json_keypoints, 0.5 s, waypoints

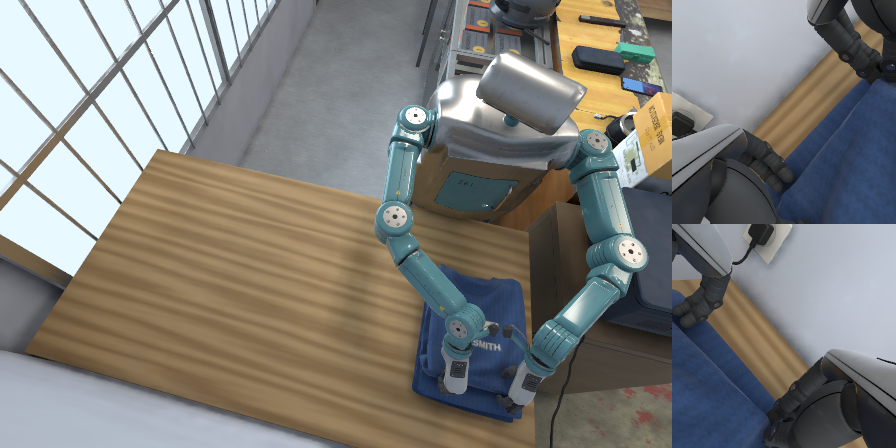R 697 -67 74, -6 0 -100, 100 5 -6, 0, tips 14 37 125, 21 51 126, 3 51 126. L 694 88 60, -8 2 -100, -98 16 8, 41, tips 15 -19 124, 21 -75 125, 4 -75 125. Base. Camera 838 -374 1045, -49 -4 -87, -15 99 4
{"right": {"points": [703.7, -66.8, 193.5, 687.1, -67.8, 74.2, 707.0, -66.8, 73.1], "thumb": [14.3, 37.0, 125.0], "index": [21.3, 50.7, 125.8], "middle": [3.0, 51.5, 126.3]}, "left": {"points": [703.9, 86.1, 179.7, 664.0, 93.0, 62.7, 724.2, 83.2, 57.6], "thumb": [15.1, -18.5, 124.0], "index": [21.2, -74.6, 124.8], "middle": [4.4, -74.9, 124.9]}, "base": [0.0, 0.0, 0.000]}

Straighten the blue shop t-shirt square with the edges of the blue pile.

{"right": {"points": [703.9, -66.9, 193.4, 687.2, -67.9, 74.2, 707.2, -66.9, 73.1], "thumb": [20.9, 78.5, 102.2], "index": [17.4, 22.1, 110.2], "middle": [5.5, 35.3, 116.9]}, "left": {"points": [705.5, 86.8, 174.7, 665.9, 93.6, 57.6, 725.8, 83.9, 52.6], "thumb": [15.1, -18.5, 125.0], "index": [21.2, -74.7, 124.8], "middle": [4.4, -75.0, 124.9]}, "base": [0.0, -0.1, 0.000]}
